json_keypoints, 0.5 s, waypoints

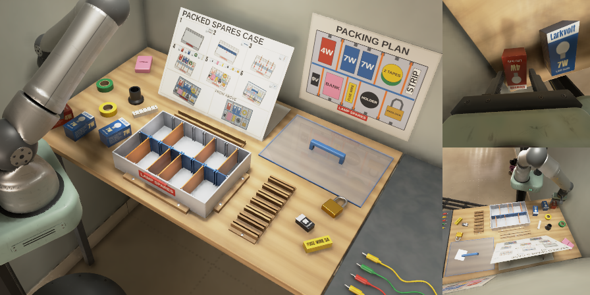R 222 361 48, -14 -1 -99, 4 -100 0, 55. Base. Camera -4 -884 1016, 41 59 -70, 83 -56 1
{"arm": {"points": [239.0, 362.1, 167.1, 220.3, 398.5, 48.2, 223.4, 323.6, 48.4]}, "base": [0.0, 0.0, 0.000]}

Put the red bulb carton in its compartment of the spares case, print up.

{"arm": {"points": [238.2, 361.9, 168.9, 220.8, 391.9, 49.9, 223.2, 330.0, 50.1]}}
